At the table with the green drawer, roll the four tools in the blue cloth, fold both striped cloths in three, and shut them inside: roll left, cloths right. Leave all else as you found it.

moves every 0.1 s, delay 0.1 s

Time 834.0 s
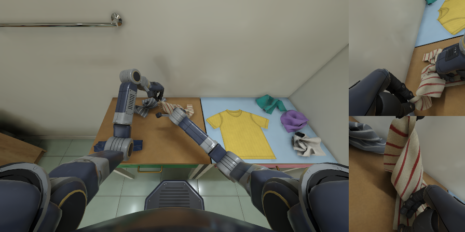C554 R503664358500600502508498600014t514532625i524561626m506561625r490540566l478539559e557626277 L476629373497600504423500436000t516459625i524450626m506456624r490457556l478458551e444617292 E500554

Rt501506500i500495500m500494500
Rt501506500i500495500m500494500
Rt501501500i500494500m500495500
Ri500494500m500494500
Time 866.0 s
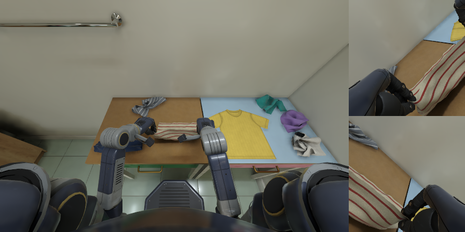C554 R533636321511598513502486599000t515538625i524548625m507550626r490543556l478542551e545631226 L472636321514599509468514406000t517459625i524450626m506456624r490457556l478458551e447632229 E500554

R500514484495500500500 L500514484495501502500
R500513484495501500500 L500513485496500501500
R500512486496501500500 L501512486496500501500
R500509490497500500500 L501508489497501501500
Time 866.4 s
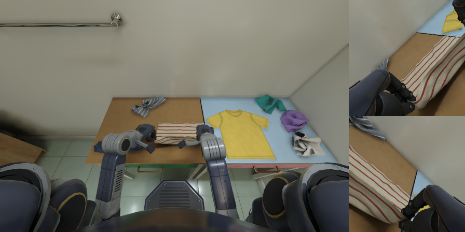C554 R533641315511599507503493600000t515538625i524548625m507550626r490543556l478542551e540628217 L472641315512599503467507406000t517459625i524450626m506456624r490457556l478458551e446630223 E500554

R500505493498500500500 L500505493498501501500
R500502496 L500502497
hold
R501500500
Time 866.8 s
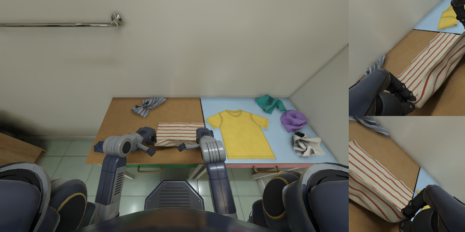C554 R533644311511599503503496600000t515539625i524548625m507550626r490543556l478542551e539626213 L472644311511599500466503406000t517458625i524450626m506456624r490457556l478458551e446629220 E500554

hold
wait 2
R500501500498498500500 L501502500499499501500
R500503501497496500500 L501505502497498502500
R500505502496494500500 L502507505494497503500
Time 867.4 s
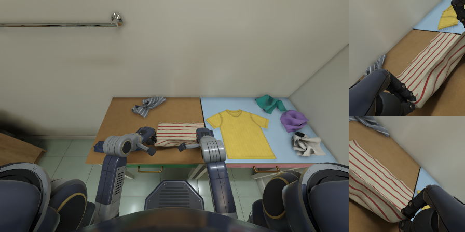C554 R533645312511599502502497600000t515539625i524548625m507550626r490543556l478542551e539626215 L472645311510599499466503406000t517458625i524450626m506456624r490457556l478458551e446630220 E500554

R500506504494492500500 L502507507493497504500
R500506507494491499500 L502505510494497504500
R500505510494491499500 L502504511494497503500
R500503511494491499500 L501504511494497502500
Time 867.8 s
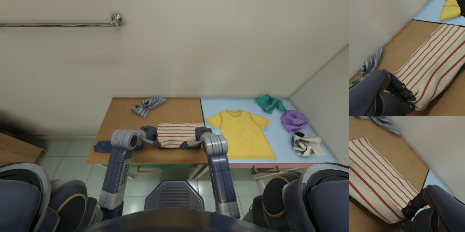C554 R533647314512599496491505599000t515539625i524548625m507550626r490543556l478542551e543630222 L473648315505599490471492405000t517458625i524450626m506456624r490457556l478458551e446632230 E500554

R500503511495491498500 L500504512494498502500
R500504510495491498500 L500504511494498503500
R500504510495491499500 L501505510495497503500
R499506510496491498500 L501507509495497502500
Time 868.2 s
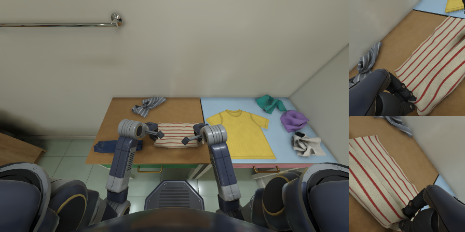C554 R533649318515598490479513597000t515539625i524548625m507550626r490543556l478542551e551633235 L473649319503598482475483405000t517458625i524450626m506456624r490457556l478458551e446634241 E500554

R499507509496492498500 L501508509495498502500
R499508508497492498500 L500507509495498502500
R499508509497492498500 L500507509495497501500
R499508509496492498500 L500508508495497501500
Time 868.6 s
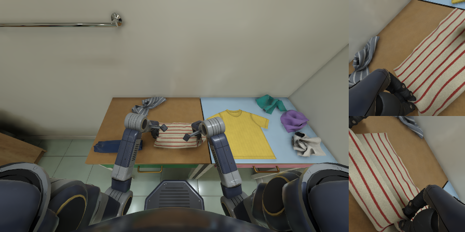C554 R533652323520597485465521591000t515538625i524548625m507550627r490543556l478542551e557633244 L473653324500596473480473406000t517458625i524450626m506456624r490457556l478458551e447634248 E500554

R500508508496492498500 L500508508496498501500
R500509507497492498500 L500509507496499501500
R499509506498492498500 L500509506496498501500
R499507505498493499500 L500507505497498501500
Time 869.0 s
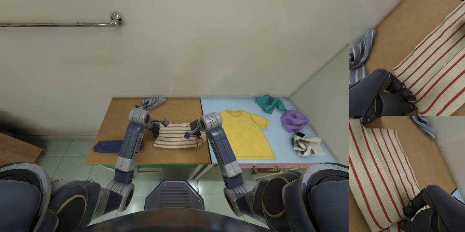C554 R533656326526595482455528585000t515538625i524548625m507550627r490543556l478542551e561633251 L473657327500594466483466407000t517458625i524450626m506456624r490457556l478458551e447633254 E500554

R500505503498495500500 L500505504
R500502502
R500500500 L500500499500500500500
hold
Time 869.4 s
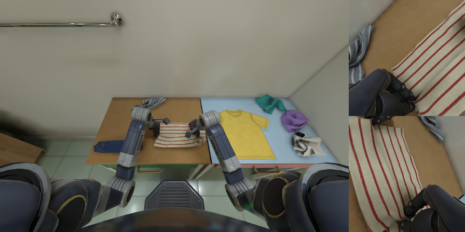C554 R533659328528594482449531580000t515538625i524548625m507550627r490543556l478542551e563632254 L473660329499593463485463408000t517458625i524450626m506456624r490457556l478458551e448633256 E500554

hold
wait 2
L500500499
R500501499 L500501499
R500503499 L500502500
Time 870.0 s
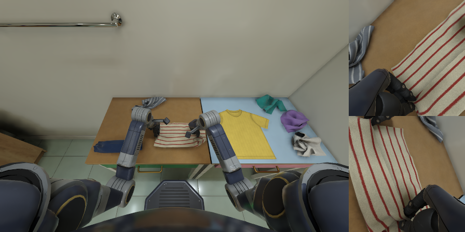C554 R533659328528594482449531580000t515538625i524548625m507550627r490543556l478542551e563632254 L473659329499593463485463408000t517458625i524450626m506456624r490457556l478458551e448633256 E500554

R500504500 L500504500
R500504500 L499504500
R500504499 L499504500
R500504499
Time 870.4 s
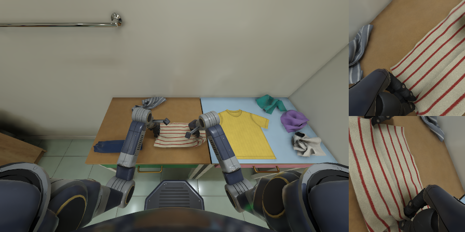C554 R533661329528594482449531580000t515538625i524548625m507550627r490543556l478542551e563632253 L473661329499593463485463408000t517458625i524450626m506456624r490457556l478458551e448633256 E500554

L500501499
hold
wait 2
Rt501512496i499497499m498494497r500500501 Lt499492497i498506498m500500499r500500501l500500501
Rt501504498i500505501m499502498r500499502l500499501 Lt499500499i499498500m500493501r500501502l501502502
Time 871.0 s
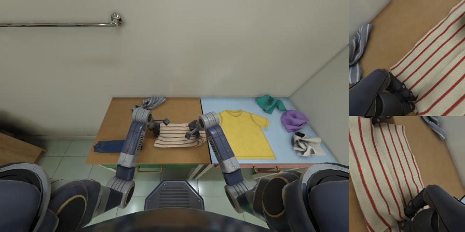C554 R533662329528594482449531580000t515538625i524548625m507550627r490543556l478542551e562632253 L473662329499593463485463408000t517458625i524450626m506456624r490457556l478458551e447633256 E500554

Rt500494499i500509500m499511499r500498505l501499504 Lt498509499i500489500m501485501r500502505l501501504
Rt501491499i500515500m500514499r500498508l501498505 Lt499512500i500487501m500484502r500502508l500502504
Rt500489500i500516500m500512500r500499507 Lt499512500i499487498m500483501l500501503
Rt500494500i500509500m500505500 Lt500506501i500493499m499492501r500501505
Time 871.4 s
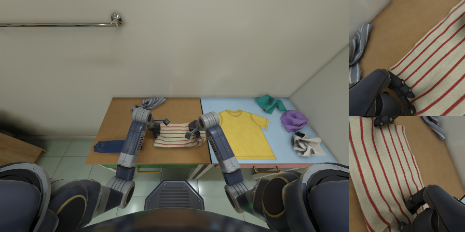C554 R533662329528594482449531580008t515535624i524556625m506559625r490540561l479540555e562632253 L473662329499593463485463408008t515465624i524442626m507443625r490459561l478460555e447633256 E500554

Rr500500502l500500502 Lt500502500i500498499m500497500r500500502l501500502
hold
Rl500500502
Ll500500502
Rt500501500
hold
Rt500502500i500498500m500499500
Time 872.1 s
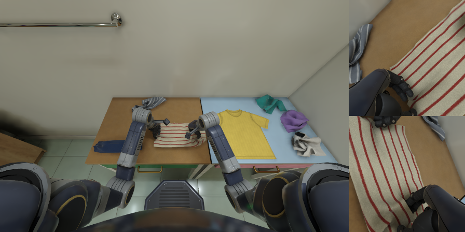C554 R533662329528594482449531580020t515529624i524565625m506564625r490540566l478540559e562632253 L473662329499593463485463408021t515471624i524436625m507435625r490460566l478460559e447633256 E500554

Rt501506499i500496499m500496499r500500498l501500499
Rt500499500i501500500m500501500r500500501l501499501
Ri500501500m500501500r500500501 Ll501501501
hold
hold
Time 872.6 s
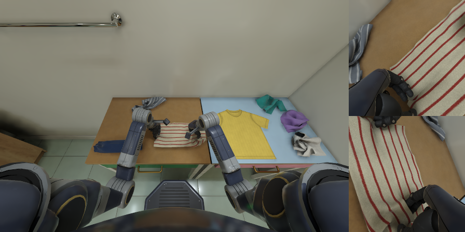C554 R533662329528594482449531580019t515530624i524564625m506564625r490540566l479539560e562632253 L473662329499593463485463408021t515471624i524436625m507435625r490460566l479461560e447633256 E500554

R500495500501501500500 L499496500501500500500
R499490501501503501500 L498491501502500499500
R500486502501504503500 L497486503504499499500
R501483503502506504500 L497483504506499500500
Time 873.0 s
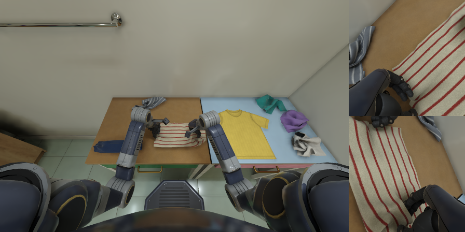C554 R533659329526595482451529582020t515529624i524564625m506564625r490540566l479539560e563632253 L472659330500594465485465407021t515471624i524436625m507435625r490460566l479461560e447633256 E500554

R505483503503509505500 L498484507507500500500
R508485502503511505500 L499486509507500499500
R511487502503512505500 L500487511508500499500
R513487502503513505500 L500488512509500499500
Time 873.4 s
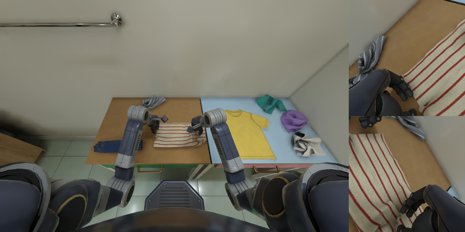C554 R535652331516597483462522590020t515529624i524564625m506564625r490540566l479539560e563632254 L472653334501597475485475404021t515471624i524436625m507435625r490460566l479461560e447633256 E500554

R514488502503513506500 L501488513509499500500
R514488501503512505500 L501488512508499500500
R511490501502510504500 L501490510507500499500
R507493500501508503500 L500493507505500499500
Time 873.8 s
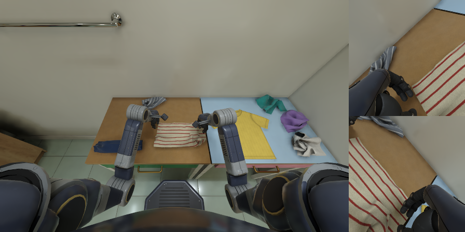C554 R541647332505599486478515596020t515529624i524564625m506564625r490540566l479539560e562633252 L472648341502599488486488402021t515471624i524436625m507435625r490460566l479461560e447633257 E500554

R504496500 L499496503503500500500
R501498500501501500500
hold
R500500499500500500500
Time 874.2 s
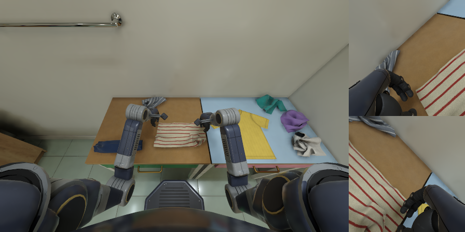C554 R542645333502599486483514598020t515529624i524564625m506564625r490540566l479539560e562633251 L472647342502600491486492401021t515471624i524436625m507435625r490460566l479461560e447633257 E500554

hold
R499500498501504500500
R498501498502508500500
R496502497502512499500
R496502497503515499500
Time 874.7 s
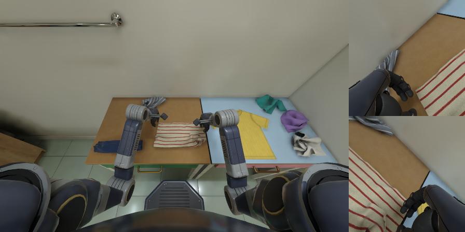C554 R542646332502599487489513599020t515529624i524564625m506564625r490540566l479539560e560633250 L472647342502600491486492401021t515471624i524436625m507435625r490460566l479461560e447633257 E500554

R496502497503516499500
R496503497503516499500
R496503497503517500500
R496502497503517500500
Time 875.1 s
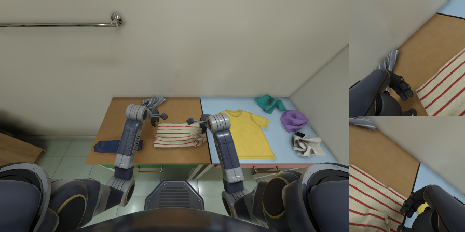C554 R540647332501600491510509599020t515529624i524564625m506564625r490540566l479539560e558633246 L472647342502600491486492401021t515471624i524436625m507435625r490460566l479461560e447633257 E500554

R496503497503517499500
R496503497503517499500
R496503497503516499500
R496502497503516499500
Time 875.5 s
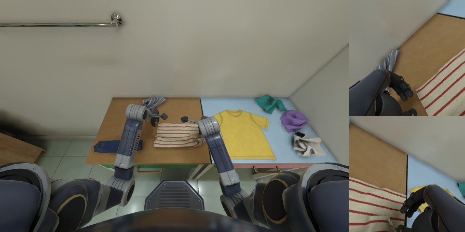C554 R538649331499600496539504592020t515529624i524564625m506564625r490540566l479539560e557633245 L472647342502600491486492401021t515471624i524436625m507435625r490460566l479461560e447633257 E500554

R497502497502513499500
R498501498502509500500
R499501499501505500500
R500500499
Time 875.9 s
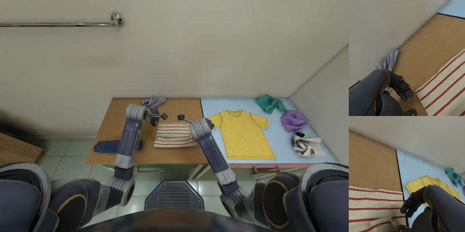C554 R537650330500600500556500583020t515529624i524564625m506564625r490540566l479539560e557633247 L472647342502600491486492401021t515471624i524436625m507435625r490460566l479461560e448633257 E500554

hold
hold
R500502499
R499504499
R499507499
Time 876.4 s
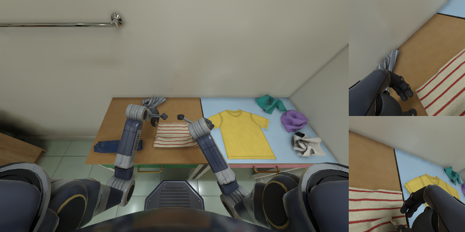C554 R537650330500600500558500582020t515529624i524564625m506564625r490540566l479539560e557633247 L472647342502600491486492401021t515471624i524436625m507435625r490460566l479461560e447633257 E500554

R499510498
R500511498
R500510499
R500509499
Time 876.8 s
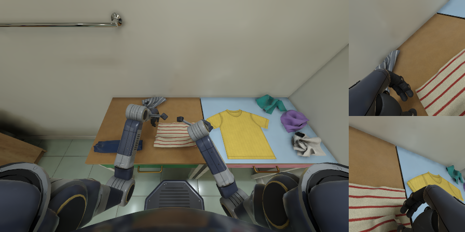C554 R537654330500600500558500582020t515529624i524564625m506564625r490540566l479539560e556634244 L472647342502600491486492401021t515471624i524436625m507435625r490460566l479461560e448633257 E500554

R500510498
R500508499
R500505499
hold
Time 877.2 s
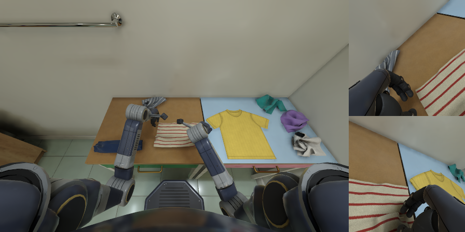C554 R536659330500600500558500582020t515529624i524564625m506564625r490540566l479539560e555634242 L472647342502600491486492401021t515471624i524436625m507435625r490460566l479461560e448633257 E500554

hold
R500500499
hold
Rt500503500i500496500m500496500
Rt500504500
Ri500495500m500496500
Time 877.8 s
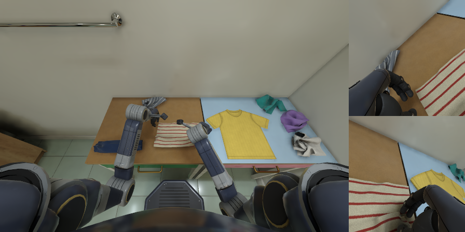C554 R536659330500600500558500582019t515529624i524563625m506563625r490540566l479539560e555634241 L472647342502600491486492401021t515471624i524436625m507435625r490460566l479461560e448633257 E500554

Rt500503500i500495500m500495500
Rt500503500i500495500
Rt500503500i500495500m500495500
Rt500503500i500495500m500495500
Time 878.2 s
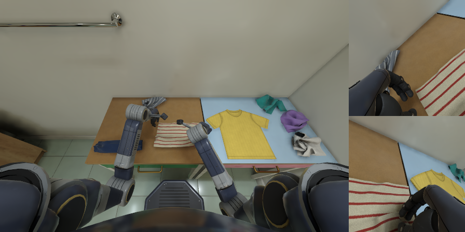C554 R536659330500600500558500582008t515534624i524557625m506557625r490540566l479539560e555634241 L472647342502600491486492401021t515471624i524436625m507435625r490460566l479461560e448633257 E500554

Rt500503500i500495500m500495500
Rt500503500i500494499m500495500
Rt500504500i500494499m500495500
Rm500495500
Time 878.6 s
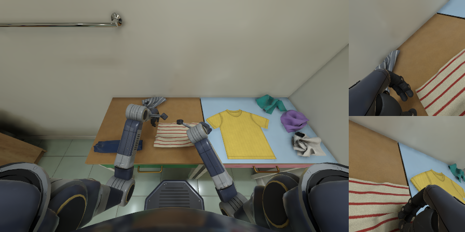C554 R536659330500600500558500582000t515536624i524551626m506552626r490540566l479539560e555634241 L472647342502600491486492401021t515471624i524436625m507435625r490460566l479461560e448633257 E500554

Rt500506500
Rt500504499i499499500
Rt501509497i498497499m499494497r500500498l500501499
Rt501514496i498495498m499492496r500500497l500500497
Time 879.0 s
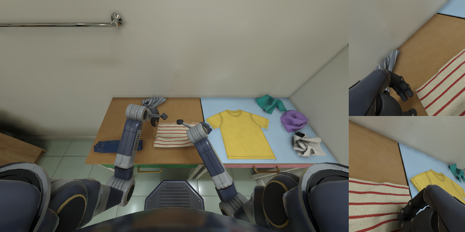C554 R536659330500600500558500582000t515537625i524547625m507550627r490540566l479539560e555634241 L472647342502600491486492401021t515471624i524436625m507435625r490460566l479461560e448633257 E500554

Ri498495498
Rr500500497l501500497
Rr500500497
Rr500500497l501501498
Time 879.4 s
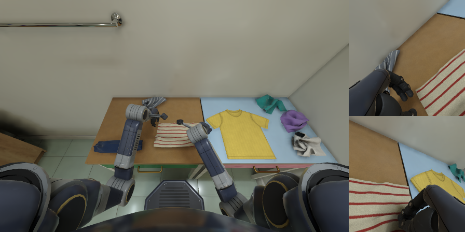C554 R536659330500600500558500582000t516539625i523547624m507549627r490540563l479539556e555634241 L472647342502600491486492401021t515471624i524436625m507435625r490460566l479461560e448633257 E500554

Rt500512496r500500497l500500498
Rl500500498
Rr500501497l500500498
Rl500501498
Rr500501498
Rr500501498l500501499
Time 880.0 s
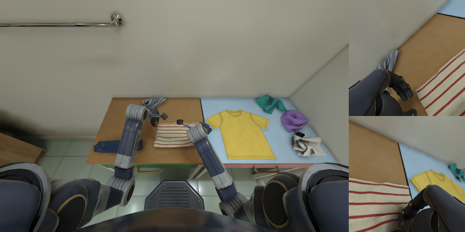C554 R536659330500600500558500582000t516540625i523547625m507549627r490541558l479540552e555634241 L472647342502600491486492401021t515471624i524436625m507435625r490460566l479461560e448633257 E500554

Rl500501499
Rr500501499
Rr500502499l500501499
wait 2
R501497498500499501500
R503495497501497502500
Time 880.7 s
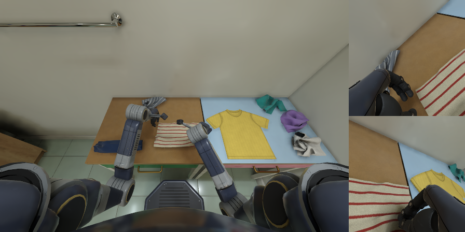C554 R536659330500600500557500582000t516540625i523547625m507549627r490543556l478542551e555634241 L472647342502600491486492401021t515471624i524436625m507435625r490460566l479461560e448633257 E500554

R504493496502495503500
R505491495502494504500
R506489495502494504500
R506489495503494504500
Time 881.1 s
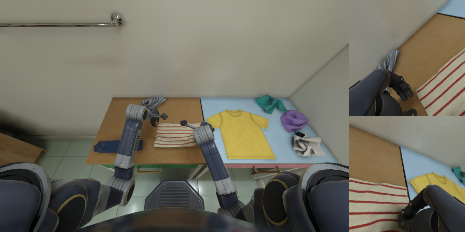C554 R538656328495600502551501586000t515540625i523547625m507549627r490543556l478542551e552633235 L472647342502600491486492401021t515471624i524436625m507435625r490460566l479461560e448633257 E500554

R506490495503494504500e487497485
R506490495502494504500e487497488
R506490494502494504500
R506491493502493504500
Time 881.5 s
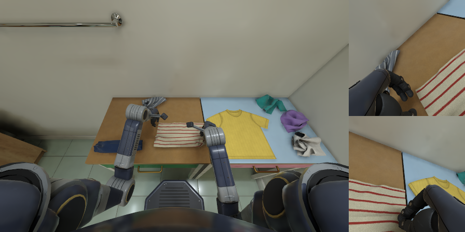C554 R541651327488599505542501591000t515540625i523547625m507549627r490543556l478542551e547632229 L472647342502600491486492401021t515471624i524436625m507435625r490460566l479461560e448633257 E500554

R506491493502493505500
R505491492502492505500
R505491492502492505500
R505491493502493506500
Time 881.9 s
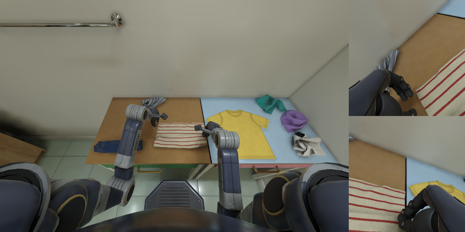C554 R543648324480598506531500595000t515540625i523547625m507549627r490543556l478542551e543631225 L472647342502600491486492401021t515471624i524436625m507435625r490460566l479461560e447633257 E500554

R506491493502492506500
R506491492502492505500
R504493493501494504500
R503495495500496503500
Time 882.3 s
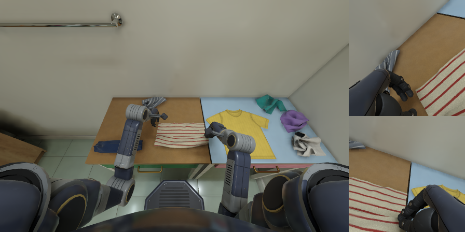C554 R545644321472596506520500598000t515540625i523547625m507549627r490543556l478542551e540630224 L472647342502600491486492401021t515471624i524436625m507435625r490460566l479461560e447633257 E500554

hold
hold
hold
hold
R500502498500498500500
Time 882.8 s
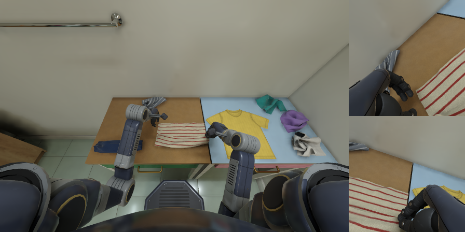C554 R545643320470595505518500598000t515540625i523547625m507549627r490543556l478542551e540630225 L472647342502600491486492401021t515471624i524436625m507435625r490460566l479461560e447633257 E500554

R500504496499497499500
R500506495498496499500
R499508494497495498500
R500509493497495498500
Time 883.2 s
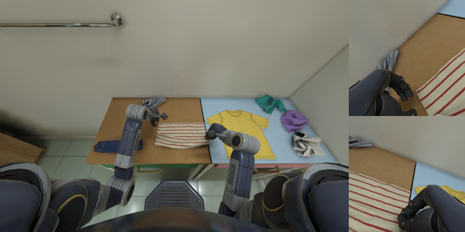C554 R545645319470595502514502599000t515540625i523547625m507549627r490543556l478542551e540630225 L472647342502600491486492401021t515471624i524436625m507435625r490460566l479461560e447633257 E500554

R500509494496495498500
R499508498495495498500
R500507503495495497500
R500506507494495497500
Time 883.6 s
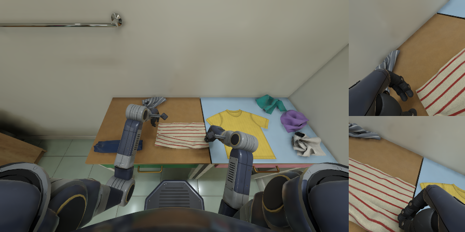C554 R545649317474596494506508600000t515540625i523547625m507549627r490543556l478542551e541631226 L472647342502600491486492401021t515471624i524436625m507435625r490460566l479461560e448633257 E500554

R500506509493495497500
R500506510493496497500
R500506510494496497500
R500506509494496497500
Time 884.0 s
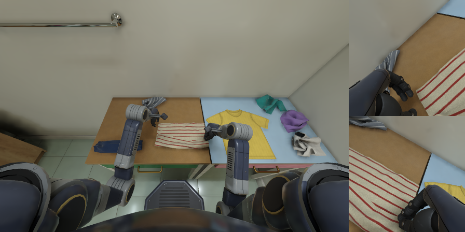C554 R545652321480596481499519598000t515540625i523547625m507549627r490543556l478542551e549633235 L472647342502600491486492401021t515471624i524436625m507435625r490460566l479461560e447633257 E500554

R500506508494497497500
R500507507495498497500
R500508507496498496500
R500508507496498497500
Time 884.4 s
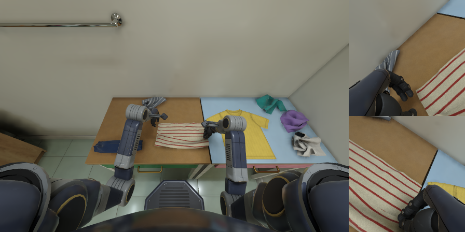C554 R546656324485595472495528596000t515540625i523547625m507549627r490543556l478542551e555634244 L472647342502600491486492401021t515471624i524436625m507435625r490460566l479461560e447633257 E500554

R500508507496498497500
R499509507496498497500
R499509507496499497500
R500506505497499498500
